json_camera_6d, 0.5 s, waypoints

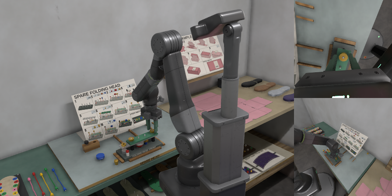R 29 168 1597, 7 92 40, 78 20 -59, 38. Base. Camera 1699, -7 -92 -39
{"arm": {"position": [0.029, 0.168, 1.597], "rotation": [0.618, -0.352, 0.703, 0.783, 0.196, -0.590], "gripper": 0.038}, "base": [0.000, 0.000, 0.000]}

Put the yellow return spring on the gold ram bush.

{"arm": {"position": [0.032, 0.097, 1.652], "rotation": [0.368, -0.463, 0.806, 0.925, 0.090, -0.370], "gripper": 0.033}, "base": [0.000, 0.000, 0.000]}
